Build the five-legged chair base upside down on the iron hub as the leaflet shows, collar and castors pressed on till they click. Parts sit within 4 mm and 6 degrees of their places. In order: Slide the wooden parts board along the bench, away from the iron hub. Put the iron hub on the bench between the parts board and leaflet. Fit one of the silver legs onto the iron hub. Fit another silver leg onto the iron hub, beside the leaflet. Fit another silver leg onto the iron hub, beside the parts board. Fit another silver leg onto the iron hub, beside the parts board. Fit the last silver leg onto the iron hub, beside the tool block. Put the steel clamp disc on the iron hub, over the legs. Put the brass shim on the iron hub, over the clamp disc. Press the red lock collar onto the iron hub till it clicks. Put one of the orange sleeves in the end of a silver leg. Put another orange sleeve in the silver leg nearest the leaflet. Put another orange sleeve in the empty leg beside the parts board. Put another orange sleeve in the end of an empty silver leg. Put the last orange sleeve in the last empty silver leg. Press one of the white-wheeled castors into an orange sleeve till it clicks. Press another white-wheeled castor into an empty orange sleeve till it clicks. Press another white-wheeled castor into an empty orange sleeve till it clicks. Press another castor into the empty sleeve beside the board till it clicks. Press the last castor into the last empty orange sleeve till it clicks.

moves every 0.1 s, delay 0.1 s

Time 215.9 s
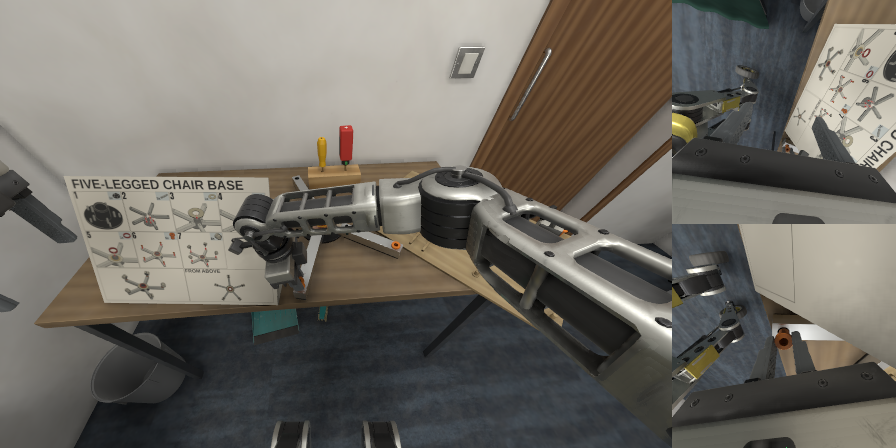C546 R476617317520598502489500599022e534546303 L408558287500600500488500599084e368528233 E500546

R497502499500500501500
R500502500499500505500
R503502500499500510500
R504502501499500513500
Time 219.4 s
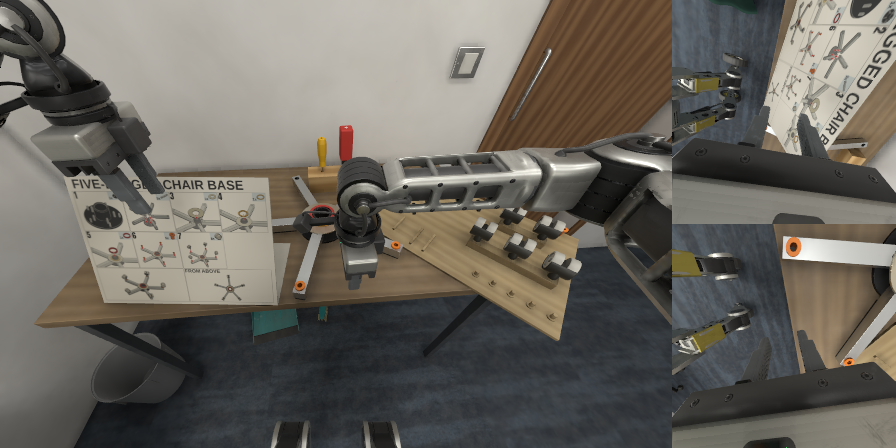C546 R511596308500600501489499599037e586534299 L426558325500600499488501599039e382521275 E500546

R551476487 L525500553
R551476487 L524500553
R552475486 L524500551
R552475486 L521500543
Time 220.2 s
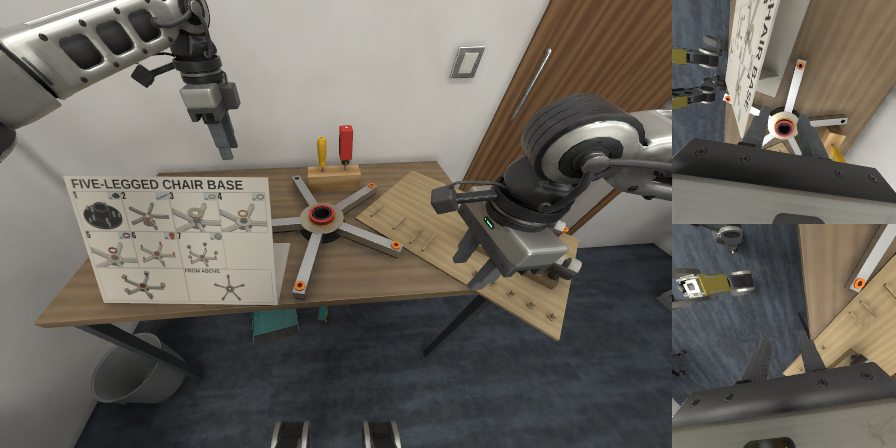C546 R555574296500600501489499599037e621526262 L443558361500600499488501599039e410518299 E500546

R551475487
R549477488
R546479488
R538482490 L500500500
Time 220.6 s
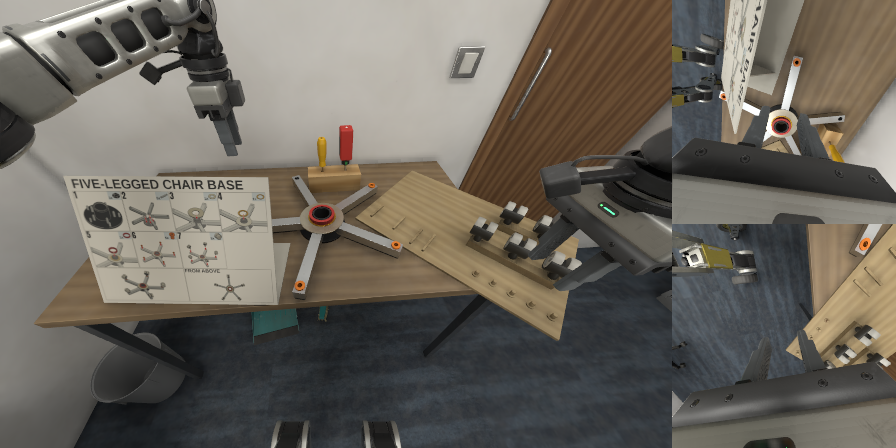C546 R576564291500600501489499599037e627527241 L443558362500600500488500599039e411518299 E500546

R526487494
R517492496
R512495497
R508497498
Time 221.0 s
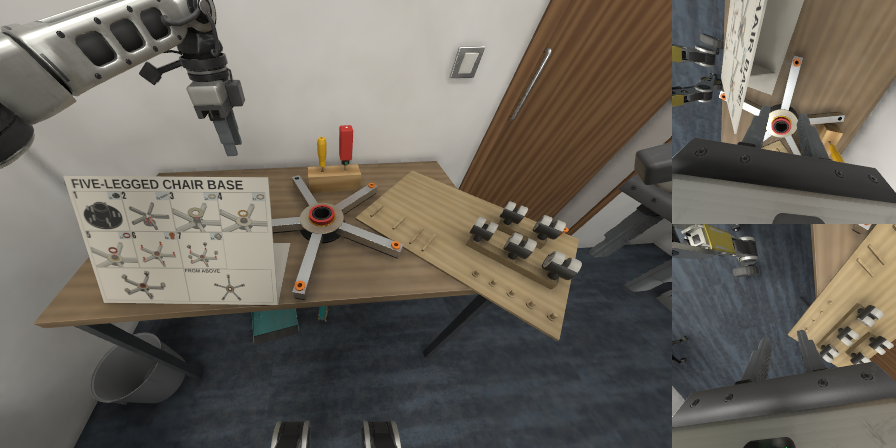C546 R586559288500600500489500599037e628528234 L443558362500600500488500599039e411518299 E500546

hold
hold
hold
B500500497
B500500487
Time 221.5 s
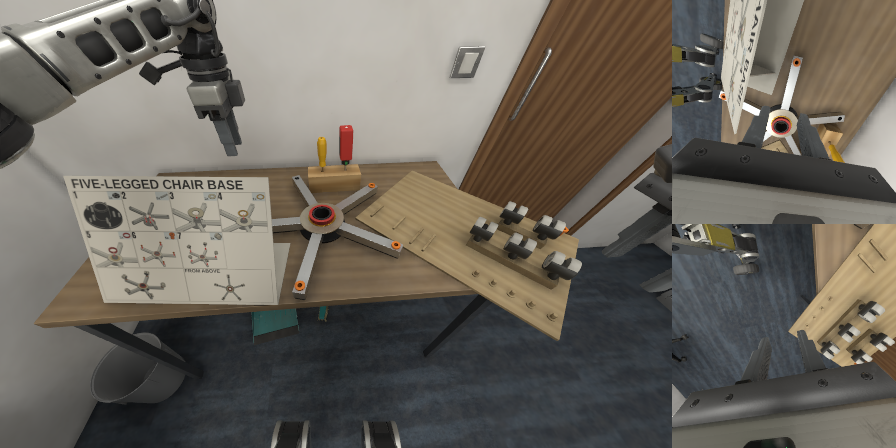C546 R588559288500600500489500599037e628528233 L443558362500600500488500599039e411518300 E500546

B500500473
R501500499 L502500500 B500500459
B501500447
R501500499 B501500438
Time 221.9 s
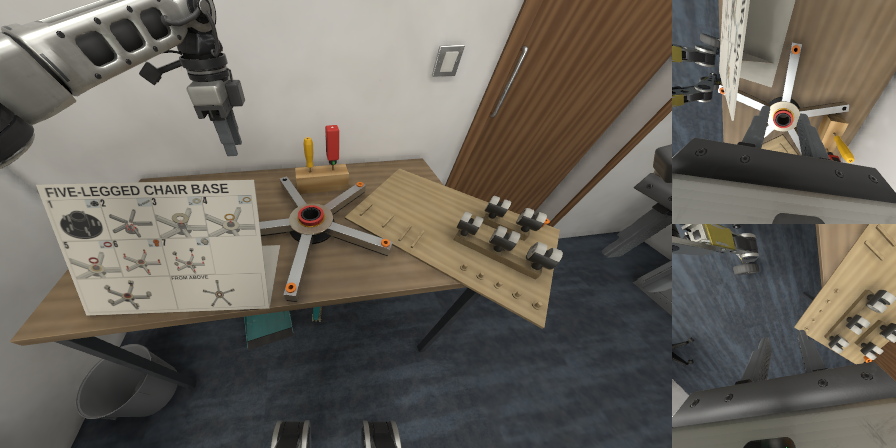C546 R588559288500600500489500599037e628528230 L444558362500600500488500599039e413518302 E500546

L501500501 B501500431
B501500427
B501500426
B500500429
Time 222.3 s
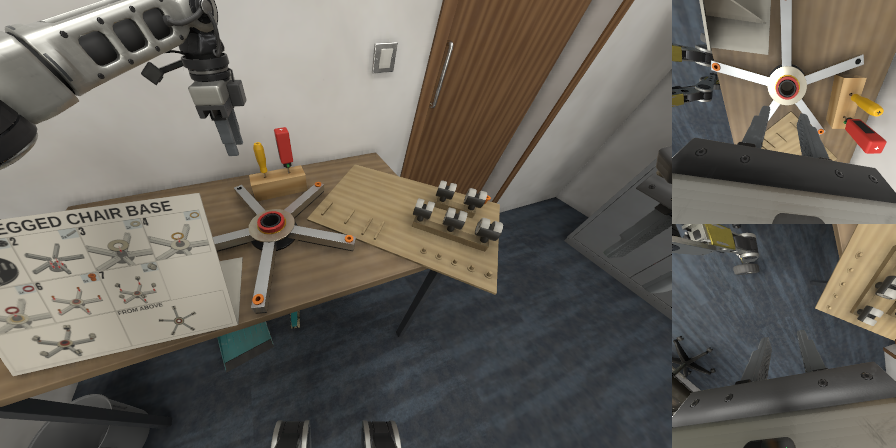C546 R588559288500600500489500599037e628528229 L444558362500600500488500599039e414518302 E500546

B500500433
B500500441
B501500451
L499500500 B501500463
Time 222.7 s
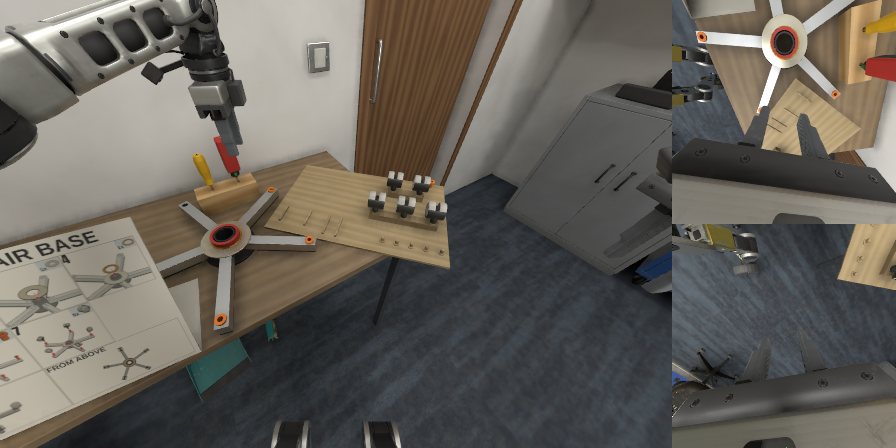C546 R588559288500600500489500599037e628528231 L444558362500600500488500599039e413518301 E500546

B500500476
L498500500 B500500489
R499500501 L498500499 B505500492
B514500484
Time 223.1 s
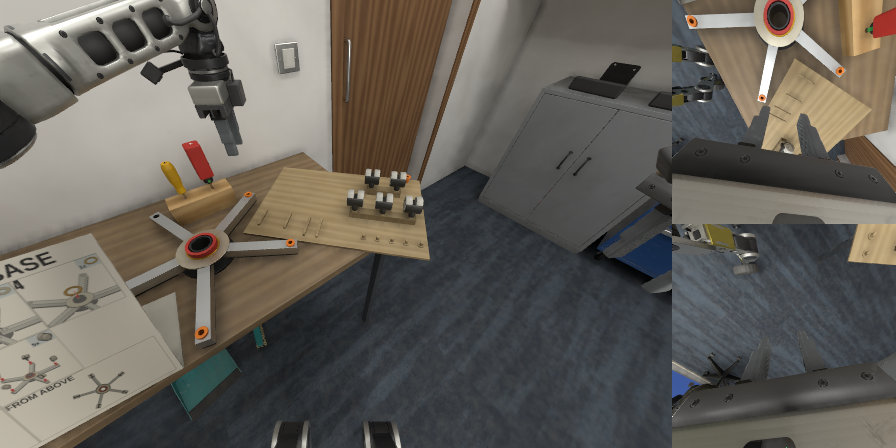C546 R588559288500600500489500599037e628528233 L443558362500600500488500599039e411518300 E500546

R500500502 B524499470
L502502502 B532498457
R502501500 B540498446
L502500501 B547498437
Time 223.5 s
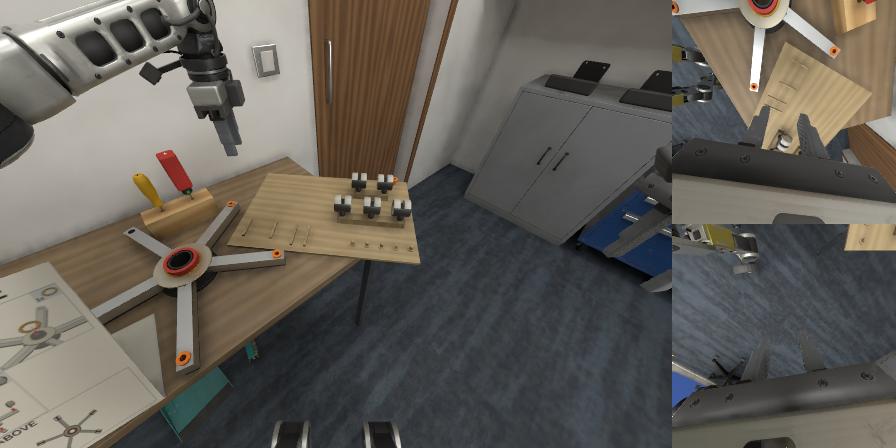C546 R588558288500600500489500599037e628528233 L444558362500600500488500599039e413518304 E500546

B552497431
R500500501 B555496426
B557496423
B558496423
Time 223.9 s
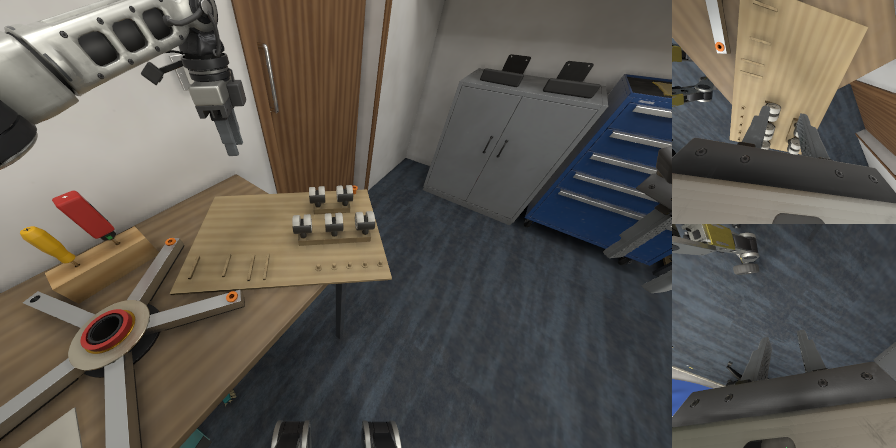C546 R588559288500600500489500599037e628528232 L444558362500600500488500599039e414518305 E500546

B556496425
B553496429
B548497436
B542498444
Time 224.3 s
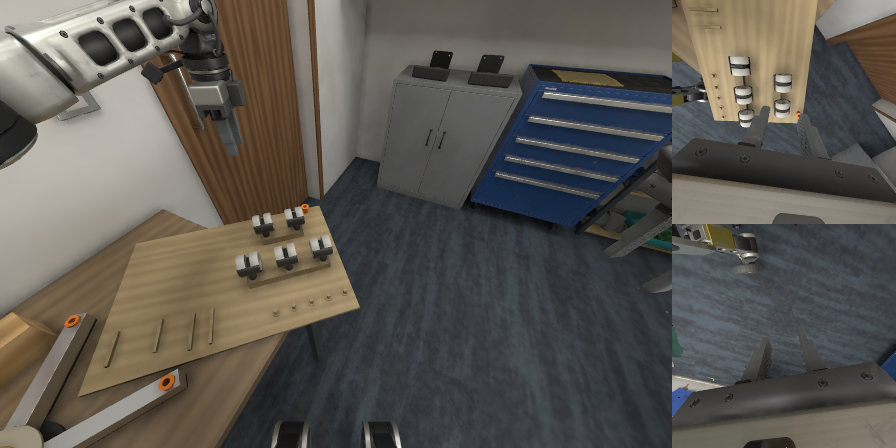C546 R588559288500600500489500599037e628528232 L444558362500600500488500599039e414518304 E500546

B534498454
B526499465
R500500499 B517500477
L498499498
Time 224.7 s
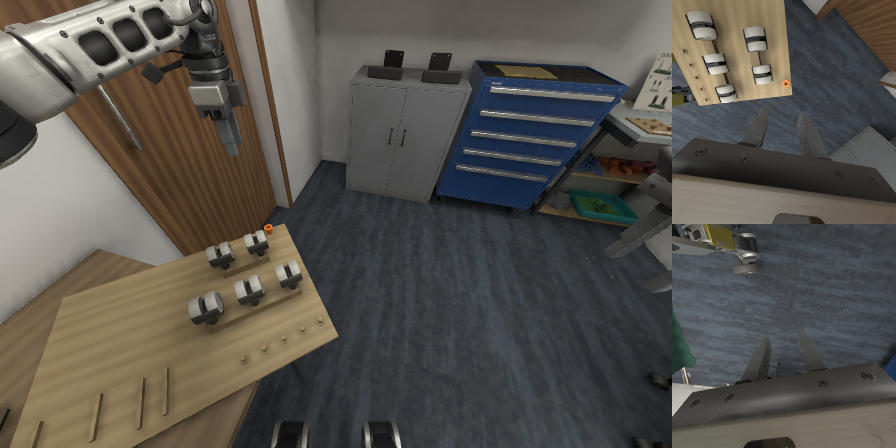C546 R588559288500600500489500599037e628528233 L444558362500600500488500599039e412518301 E500546

R499499500
R499499499
L500500500
hold
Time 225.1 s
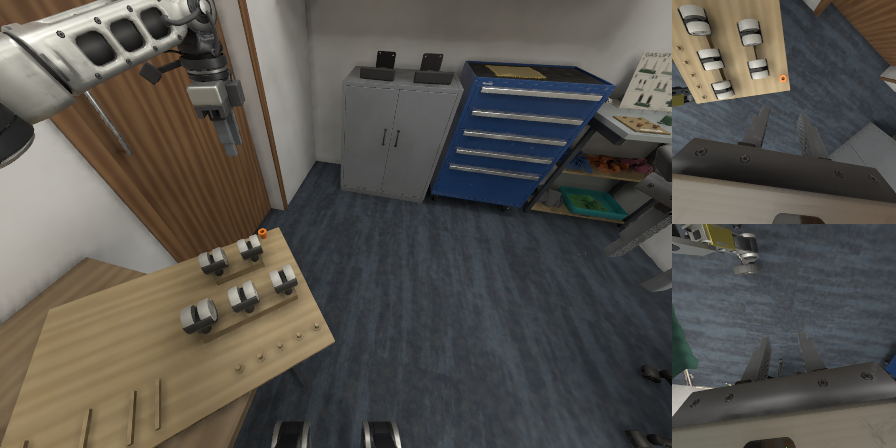C546 R588558288500600500489500599037e628528233 L443558362500600500488500599039e411518300 E500546

hold
hold
L500508500
L500518500
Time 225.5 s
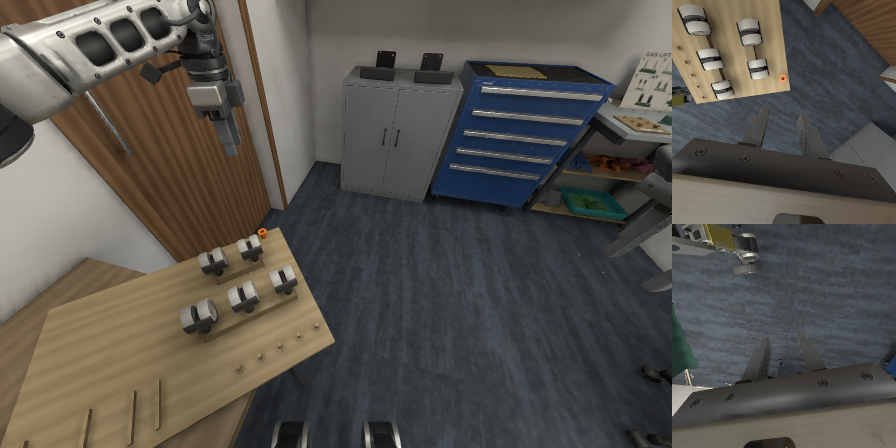C546 R588558288500600500489500599037e628528233 L443558362500600500488500599039e411519299 E500546

L500531499
L500540499
L500549499
L500553499
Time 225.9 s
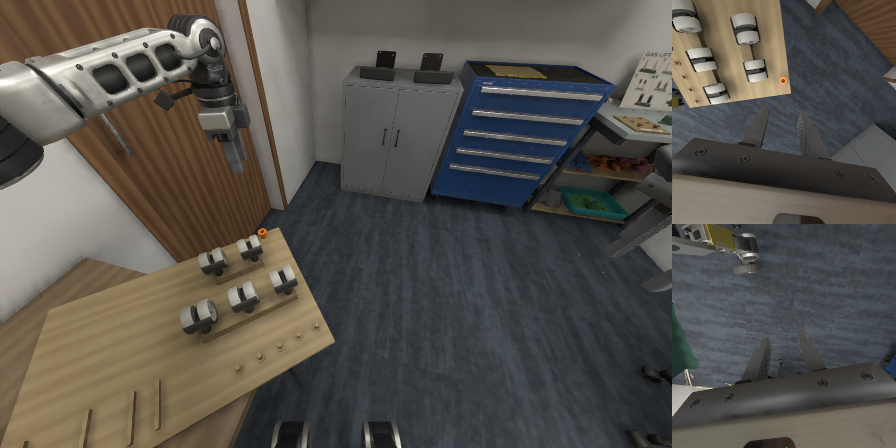C546 R588558288500600500489500599037e628528233 L443573362500600500488500599039e408527299 E500546

L500554498
L500552499
L500546499
L500538499
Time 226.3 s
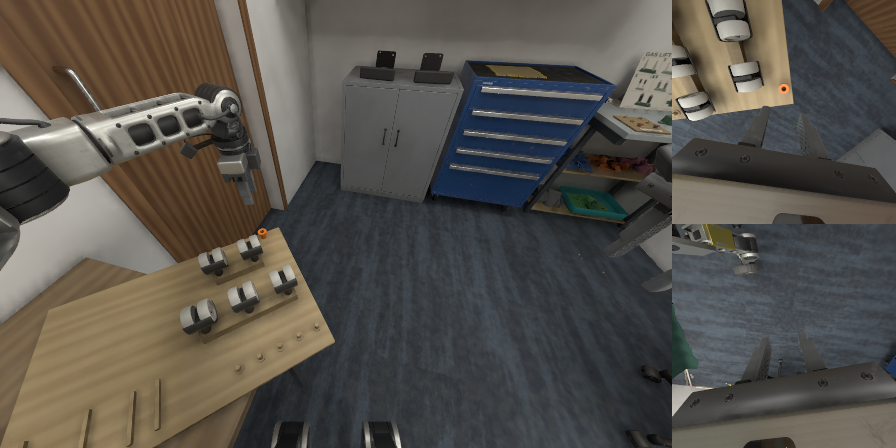C546 R588558288500600500489500599037e628528233 L443596361500600500488500599039e408537299 E500546

L501526499
L501516499
L500507500
L499502500500499500500
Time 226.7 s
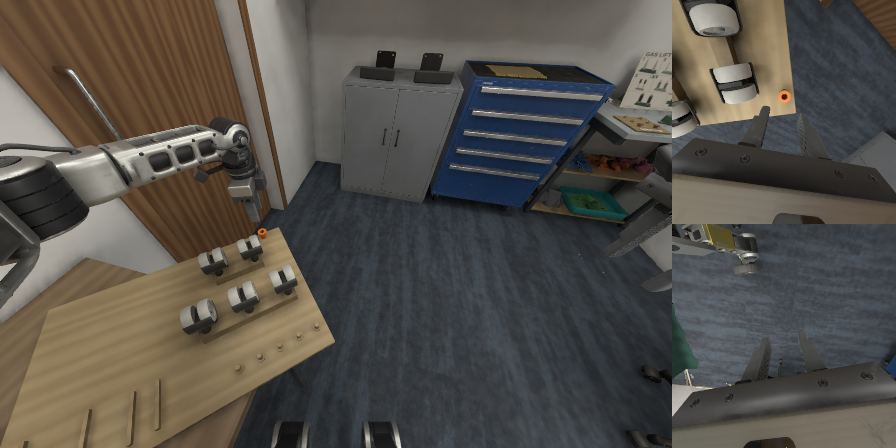C546 R588558288500600500489500599037e628528233 L444606361500600500488500599039e409541298 E500546

hold
hold
hold
L499512501
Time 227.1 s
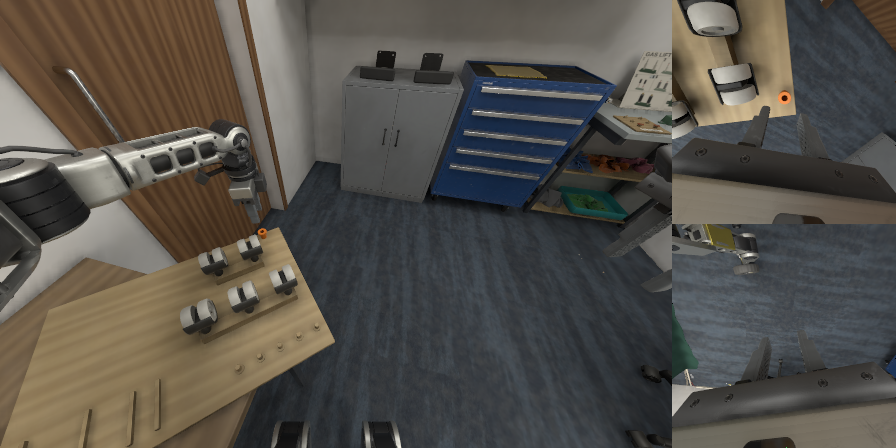C546 R588558288500600500489500599037e628528233 L443606361500600500487500599039e409541298 E500546

L499526501
L499534500
L499532500
L500526500
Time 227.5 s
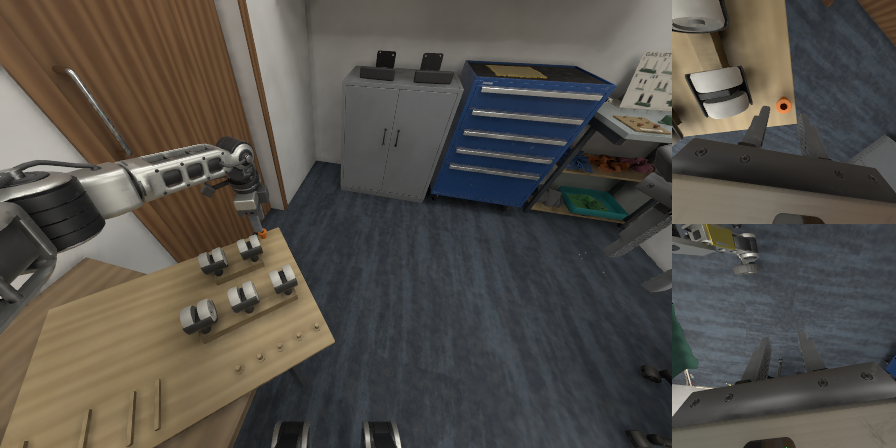C546 R588558288500600500489500599037e628528233 L443618361500600500487500599039e412546298 E500546

L500519500
L500510500
hold
L500500500
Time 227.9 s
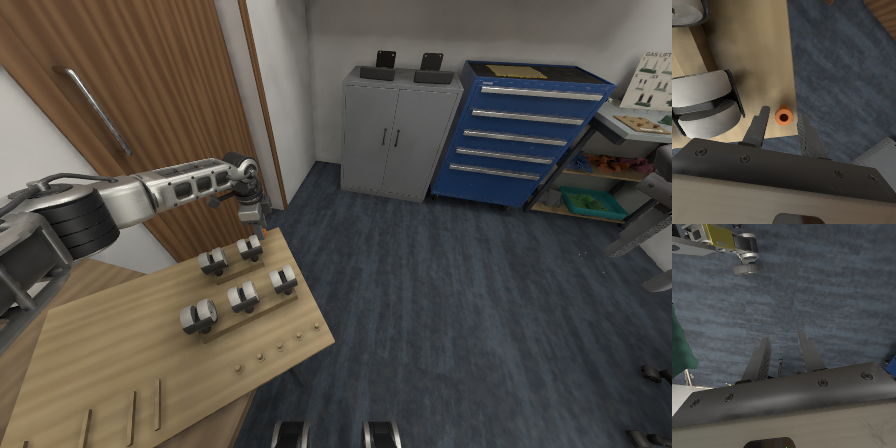C546 R588558288500600500489500599037e628528233 L443624361500600500487500599039e413549298 E500546

hold
L500500500500500500461
hold
hold
hold
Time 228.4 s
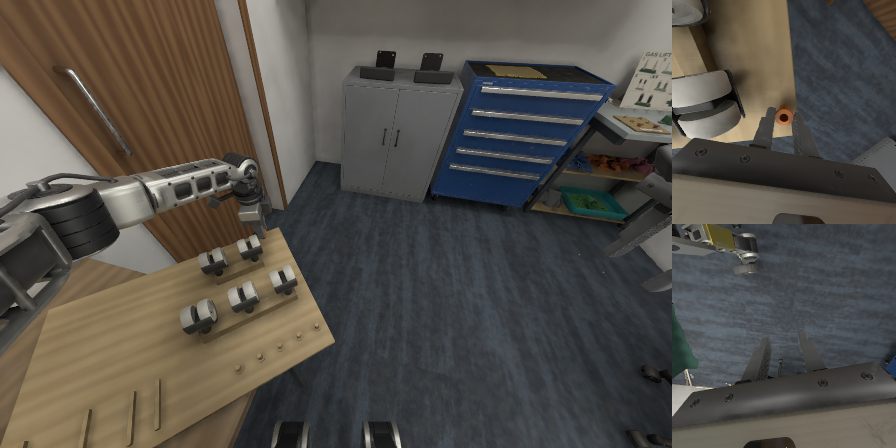C546 R588558288500600500489500599037e628528233 L443624361500600500487500599024e413549298 E500546

L500498500
L500486500
L500472500500501499500
L496458498
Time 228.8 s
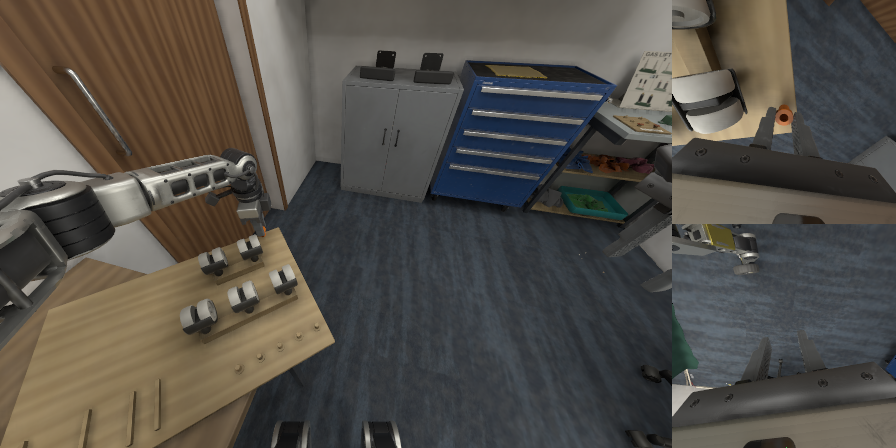C546 R588559288500600500489500599037e628528233 L443618361500600500488500599024e411546298 E500546

L489452494499502499500
L473460485499505499500
L459474476500508498500
L450485471500509497500
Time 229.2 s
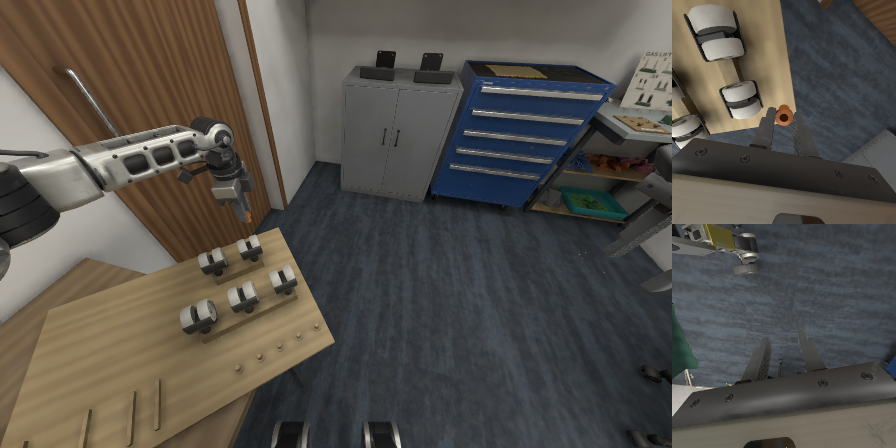C546 R588559288500600500489500599037e628528233 L432601355502600500495500600024e397539291 E500546

L449491470499510497500
L451494471499510497500
L455495474500509498500
L465496480500506499500
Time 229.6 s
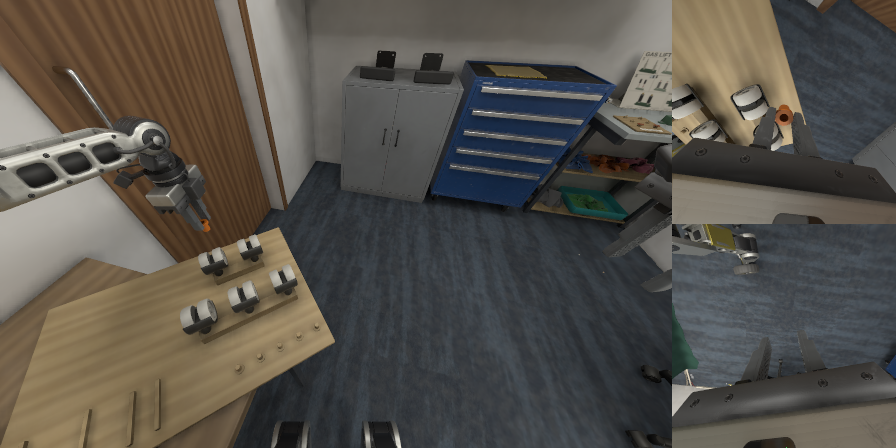C546 R588558288500600500489500599037e628528233 L411598343506600500509500600024e382537276 E500546

L477497486499504499500
L489499493
hold
hold
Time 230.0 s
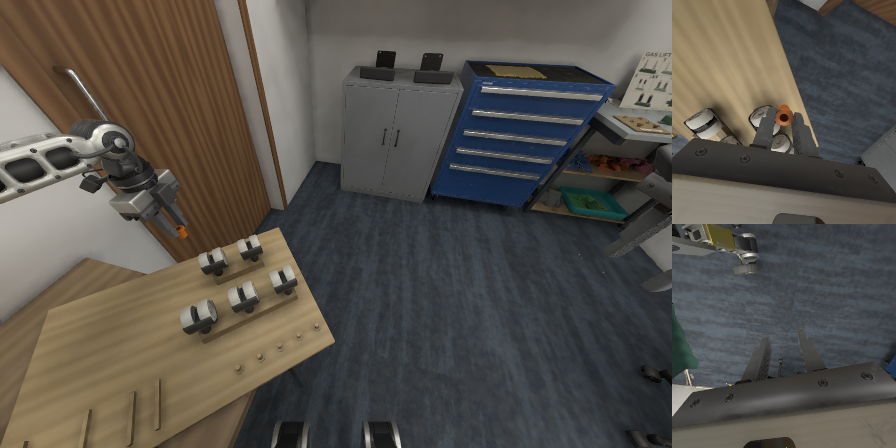C546 R588558288500600500489500599037e628528233 L405597339507600499512500599024e379536271 E500546

B499500501
B491500508
B477500522
L499499498 B462499537
R499499498 L498498497 B451498548
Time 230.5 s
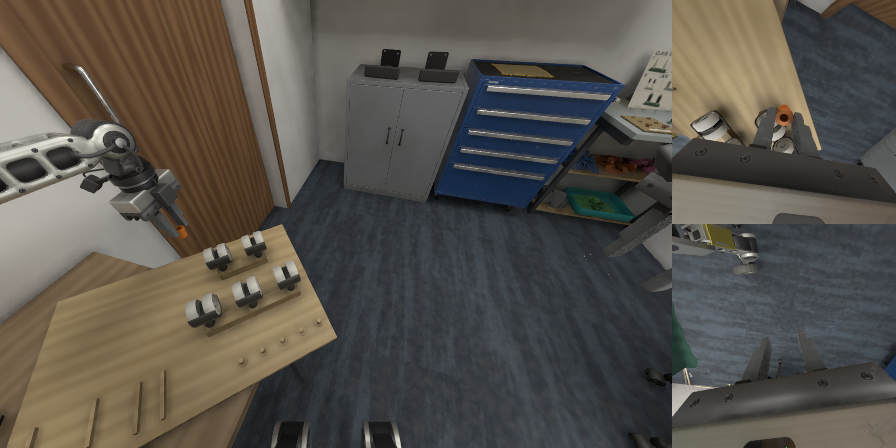C546 R588559288500600500489500599037e627528232 L405597339507600498512501599024e378536266 E500546

B444497555
R500500500 B443497556
B447497552
L500500500 B456498543
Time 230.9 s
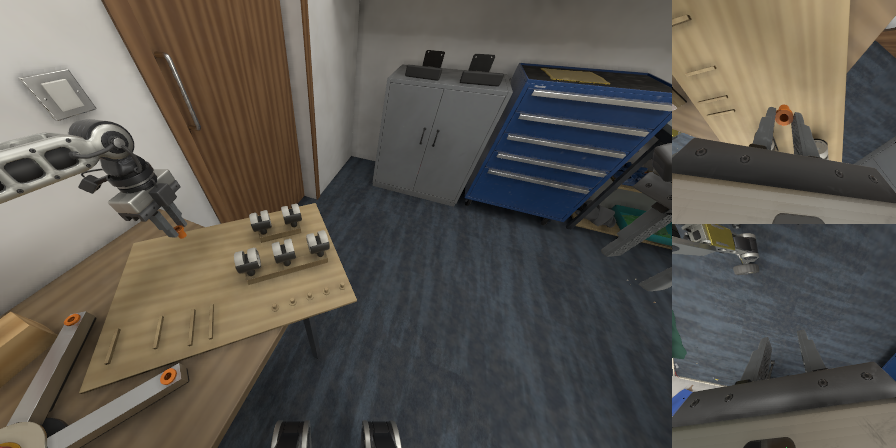C546 R587558288500600500489500599037e628528234 L405597339507600499512500599024e378536266 E500546

B469499531
L501501502 B486500516
B502500510
R501501502 B517500521
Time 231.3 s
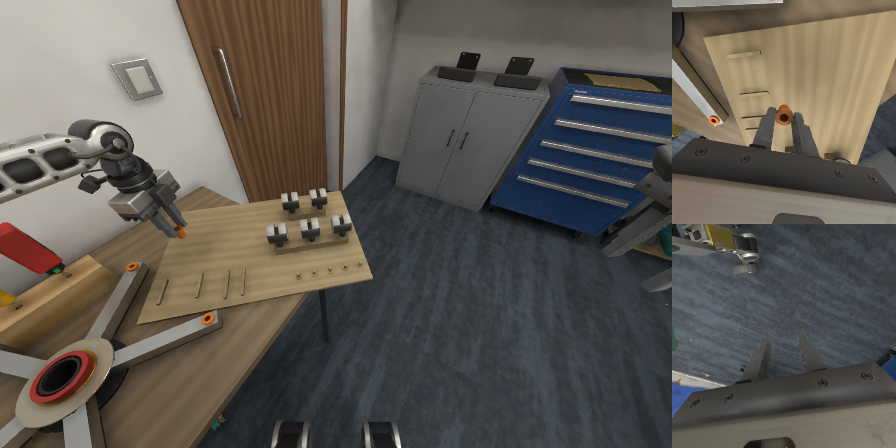C545 R587558288500600500489500599037e628528235 L405597339507600499512500599024e379536272 E500546

B529501539
R499500502 B537502554
L499501500 B540502560
R499500501 B538502558
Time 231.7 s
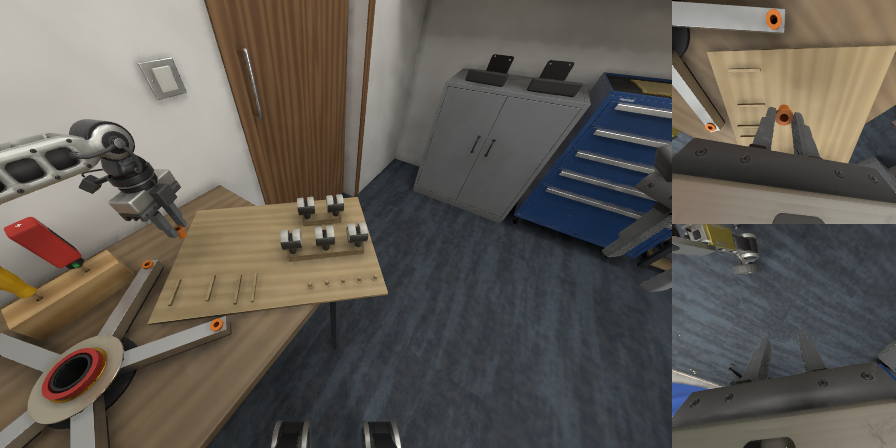C546 R587558288500600500489500599037e627528239 L405597339507600499512500599024e377536270 E500546

B532501548
B521501531
R501500498 L500499500 B508500513
L501499500
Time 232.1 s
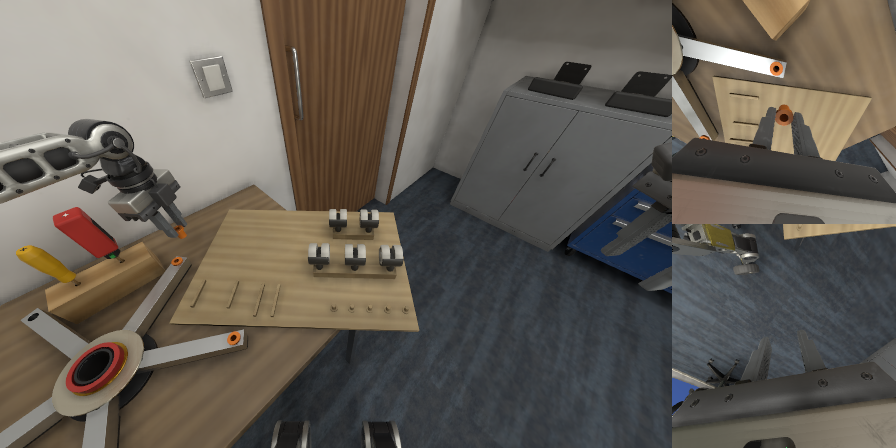C546 R587559288500600500489500599037e628528233 L405597338507600499512501599024e379536270 E500546

hold
hold
hold
hold
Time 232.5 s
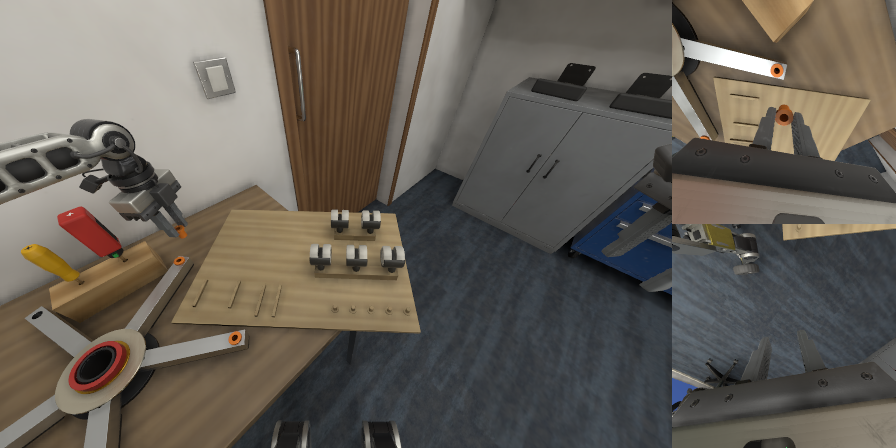C546 R588559288500600500489500599037e628528233 L405597339507600499512500599024e379536271 E500546

R500500499
hold
hold
L493498483
L485495466500499499500
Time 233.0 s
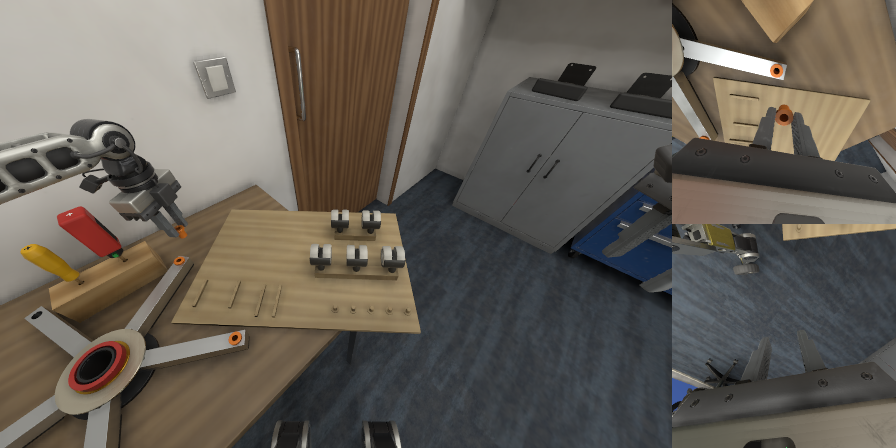C546 R587559288500600500489500599037e628528233 L405597338507600499512500599024e377536269 E500546

L479493454500499498500
L476493451499499497500
L473493451499499497500
L470493453499499498500
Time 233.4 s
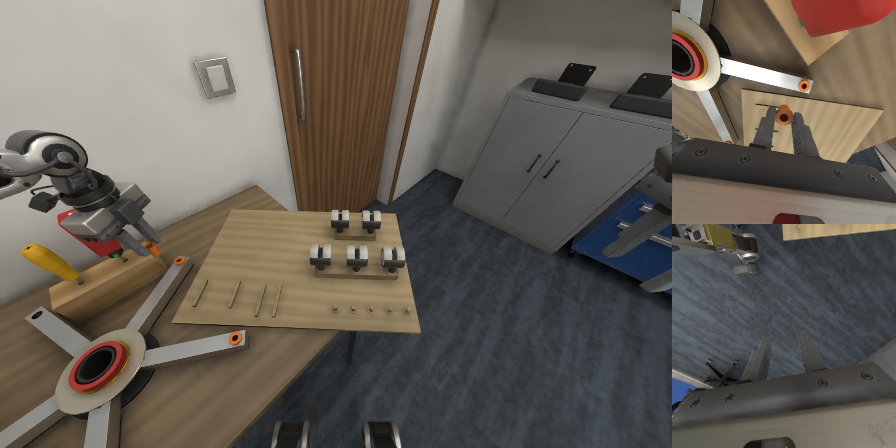C546 R587559288500600500489500599037e628528233 L395594319510600499511500599024e369532247 E500546

L465493455499499498500
L462492459499499497500
L456491466500499497500
L451492474500499498500
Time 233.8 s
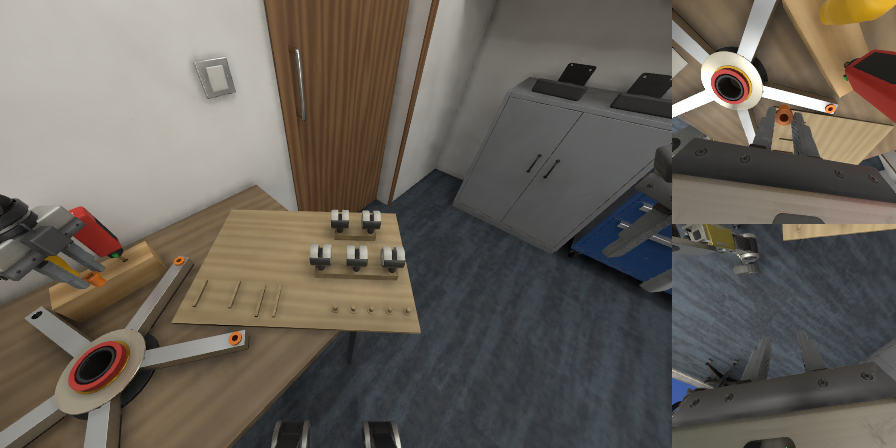C546 R588559288500600500489500599037e628528233 L380591300513599499509500600024e368528228 E500546

L447493486499498498500
L446494497
L445499504500499499500
L446508507500499499500
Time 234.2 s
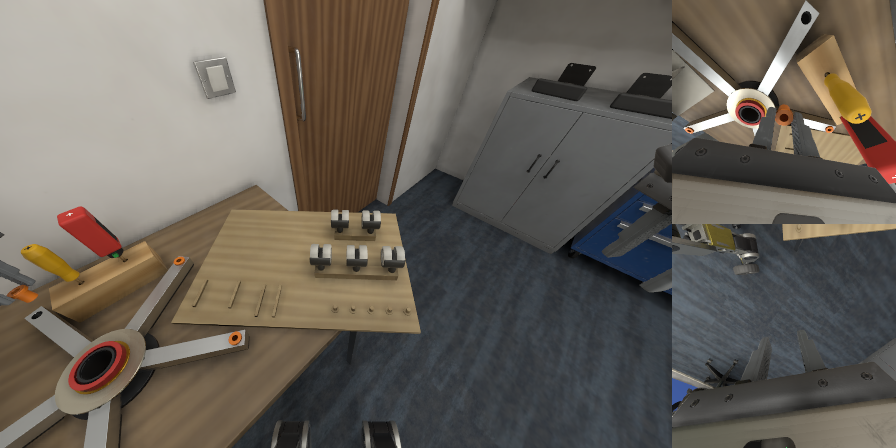C546 R587559288500600500489500599037e628528233 L357588295517599499507500600024e368528228 E500546

L452522508500499499500
L461536508
L473546506500500500500
L484549504
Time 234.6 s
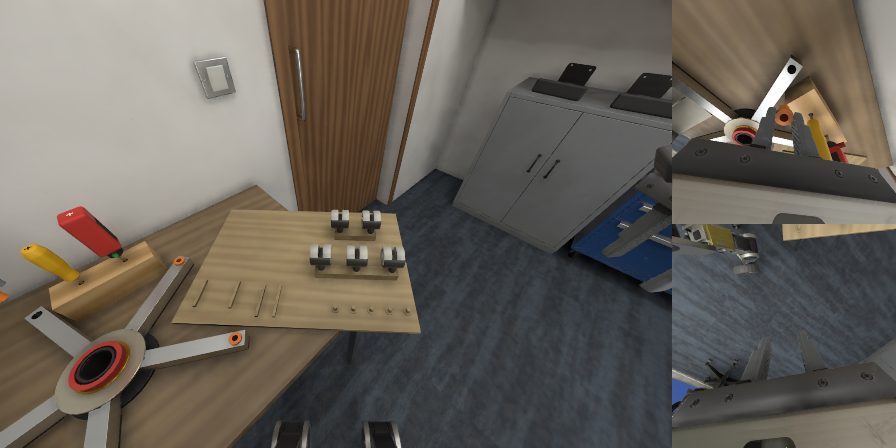C546 R587559288500600500489500599037e628528233 L338599298519598499506500600024e368533242 E500546

L492541502
L497530501500499501500
L499516501
hold
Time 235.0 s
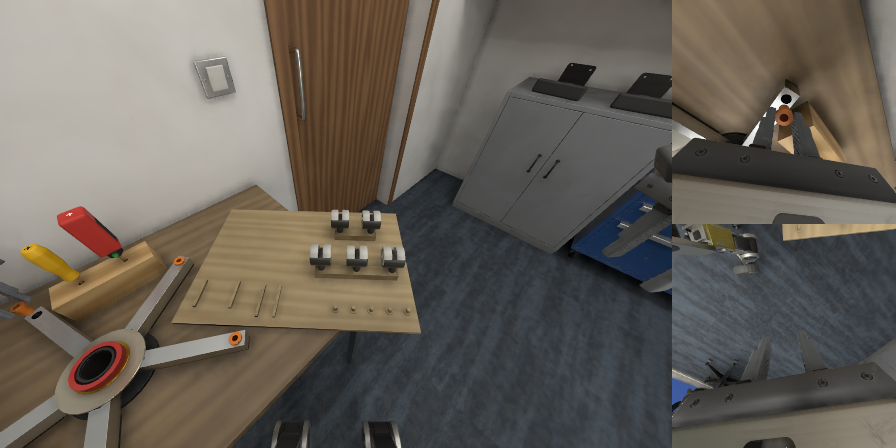C546 R588559288500600500489500599037e628528233 L335614298519598499505500600024e370537248 E500546

hold
hold
hold
L500504500
L499507501
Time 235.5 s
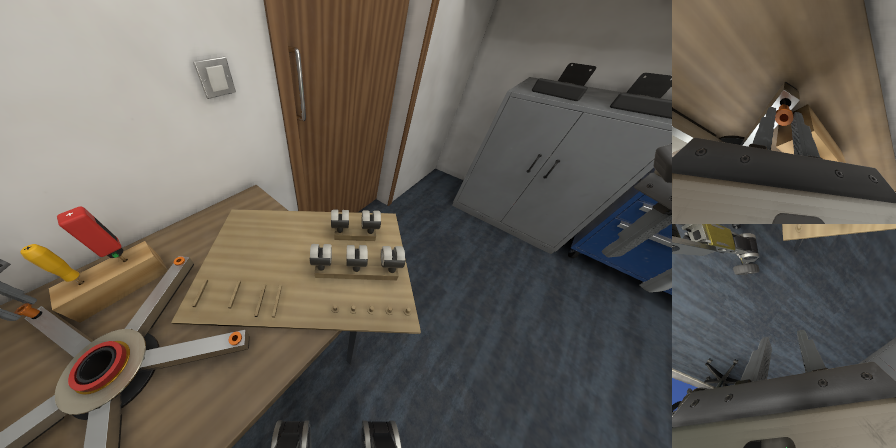C546 R587559288500600500489500599037e628528233 L335615299519598499505500600024e370538248 E500546

L498506501
L498504500
L498502500
L497501500
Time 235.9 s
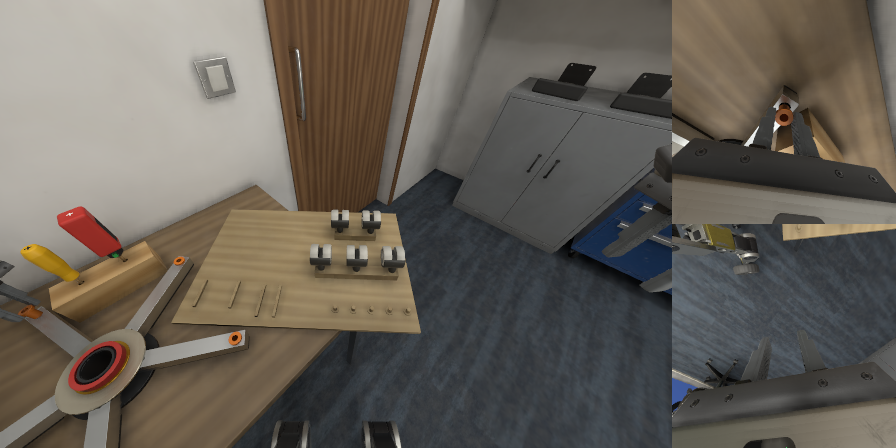C546 R587559288500600500489500599037e628528233 L334617299519598499505500600024e370539250 E500546

L497501501
L498501500
L501502500500500505500
L502503500500500510500
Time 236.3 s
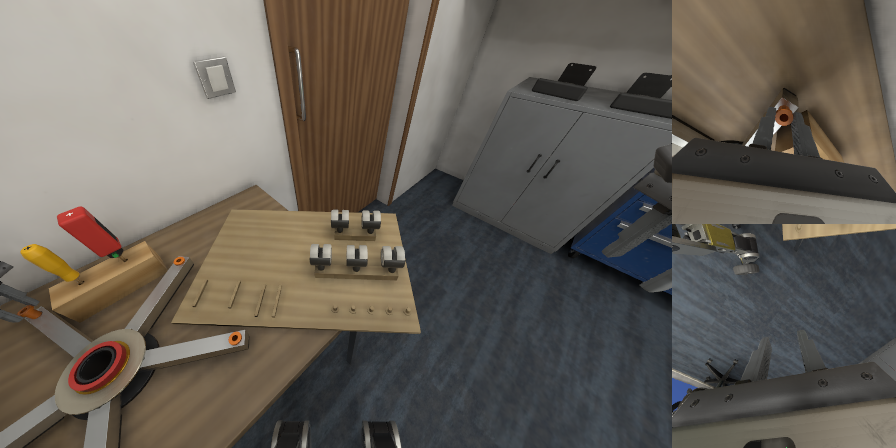C546 R587559288500600500489500599037e628528233 L333618299516599499505500600024e370539249 E500546

L503502499501500512500
L503501500501500512500
L502500500501500508500
hold
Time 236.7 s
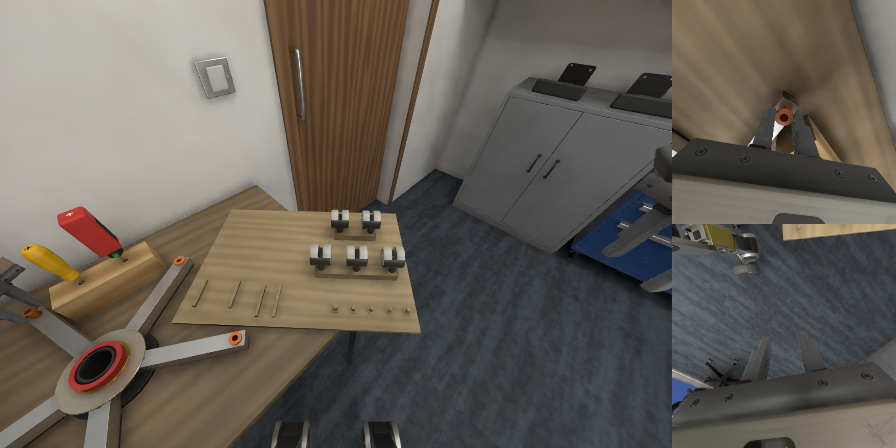C546 R587559288500600500489500599037e628528233 L334618299500600500505500600024e368535242 E500546

hold
L500504500
L501508500
L501509500
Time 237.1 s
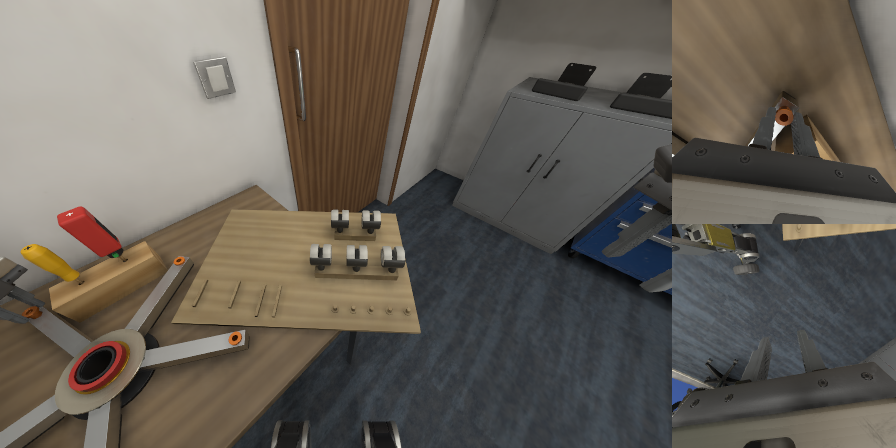C546 R587559288500600500489500599037e628528233 L335620299500600500505500600024e368535243 E500546

L500508500
L500505500
hold
hold
L500501500500500500513
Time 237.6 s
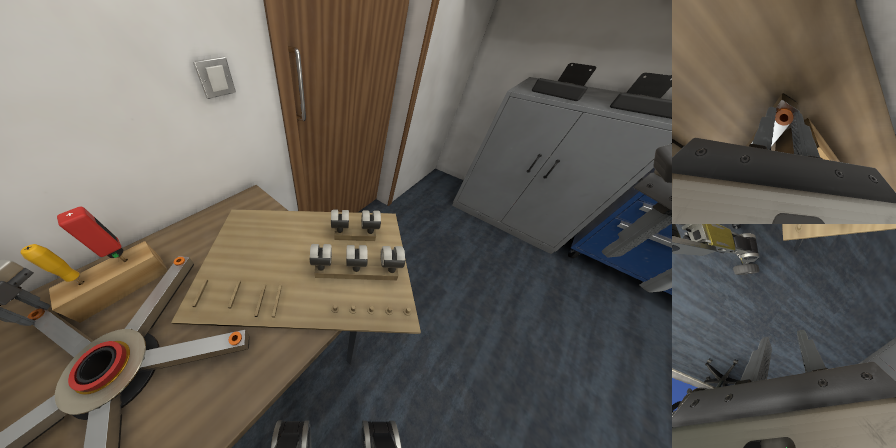C546 R587559288500600500489500599037e628528233 L334622299500600500505500600024e369536244 E500546

hold
hold
hold
L500494500
L500482500
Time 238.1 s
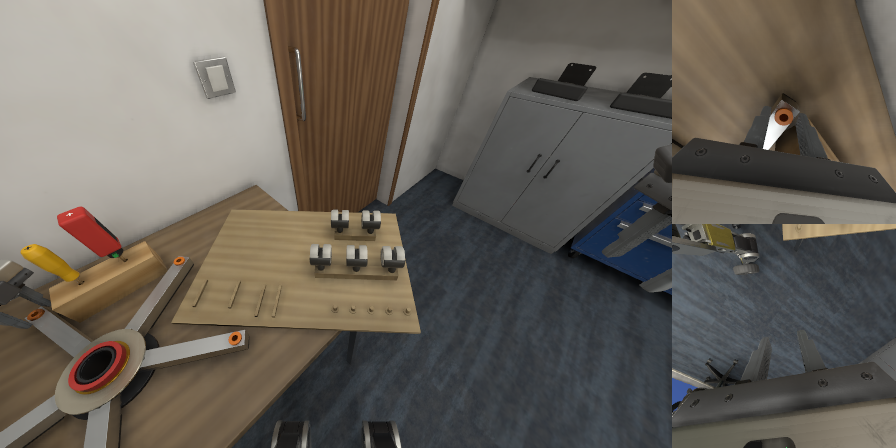C546 R587559288500600500489500599037e628528233 L335622299500600500505500600037e369536243 E500546

L500465500
L500452500
L506449499499502500500
L518454497499505500500
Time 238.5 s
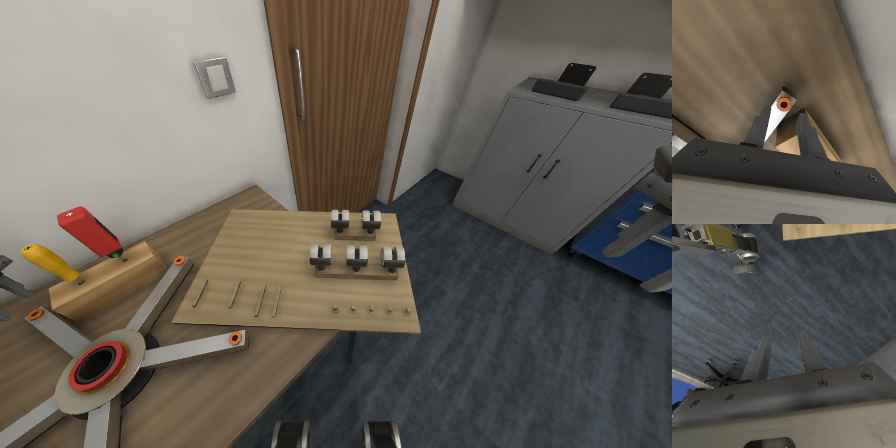C546 R587559288500600500489500599037e628528233 L335606299500600500506500600037e368531237 E500546

L533466495500508500500
L547482492500511499500
L556494491500513499500
L558501491499514499500
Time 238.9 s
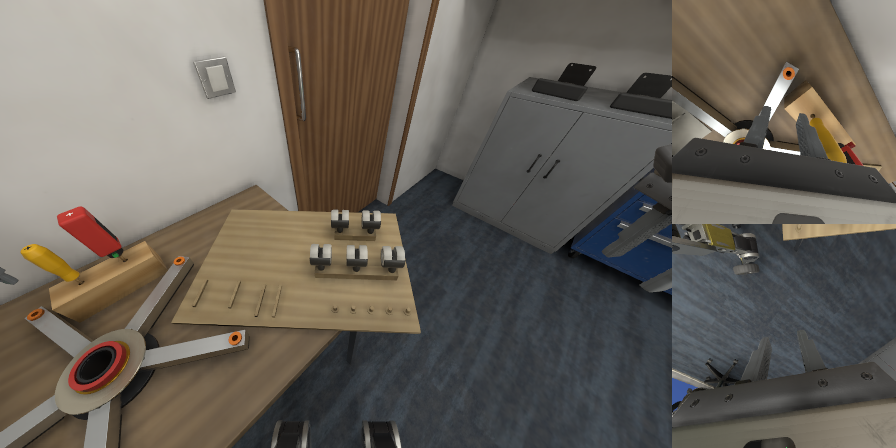C546 R587559288500600500489500599037e628528233 L351593296500600500519500598037e368526226 E500546

L559503490499514498500e501498488
L559504490499513498500e501500491
L559505491500513498500e500502496
L559505492499514499500e500500504
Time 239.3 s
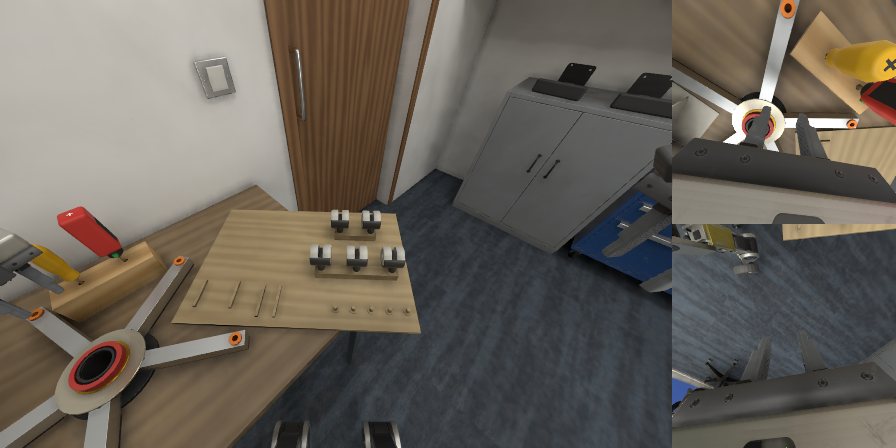C546 R587559288500600500489500599037e628528233 L376594292500600499538501592037e368525222 E500546

L560504494499515499500e498502511
L560505496499515499500e497509519
L559504501500514498500
L558504504500514498500
